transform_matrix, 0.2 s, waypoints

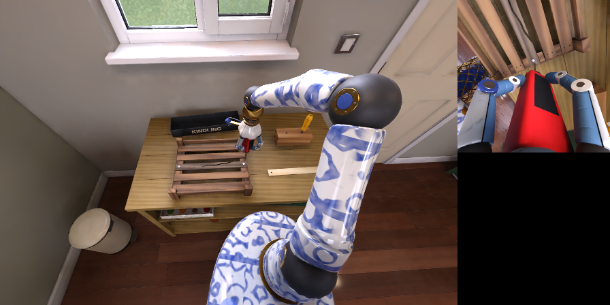R 490 163 192, -1 2 -100, 76 -65 -2, 39, tips 0 -24 145, 27 15 146, -24 14 146. Base. Camera 12 163 810, 57 10 -82, 17 -99 0
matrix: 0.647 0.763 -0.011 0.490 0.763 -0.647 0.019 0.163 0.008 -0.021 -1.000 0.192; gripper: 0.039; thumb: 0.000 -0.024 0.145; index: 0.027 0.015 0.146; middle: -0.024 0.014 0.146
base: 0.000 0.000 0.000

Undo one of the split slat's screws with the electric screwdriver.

matrix: 0.647 0.762 -0.019 0.487 0.763 -0.646 0.029 0.165 0.010 -0.033 -0.999 0.183; gripper: 0.024; thumb: 0.000 0.007 0.128; index: -0.013 -0.005 0.119; middle: 0.015 -0.006 0.119
